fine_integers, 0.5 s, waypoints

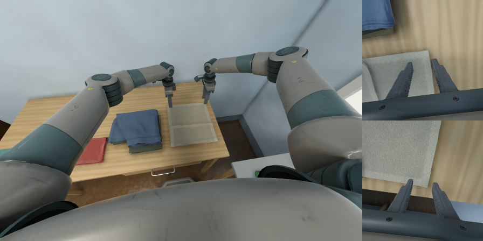R 699 -275 854, -6 0 -100, 100 -2 -6, 46. L 704 -21 854, -6 0 -100, 100 -2 -6, 46. Base. Head -9 57. Camera 127 -12 1522, 53 -8 -84, -15 -99 0
69878,-27530,85379,-22143,-21695,611,4616,70408,-2120,85442,-22191,-21684,685,4602,0,0,0,-1515,10006

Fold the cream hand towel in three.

70035,-27584,81271,-22202,-21781,452,4916,71116,-1756,81443,-22256,-21735,399,4902,-12,-9,3,-1512,10004
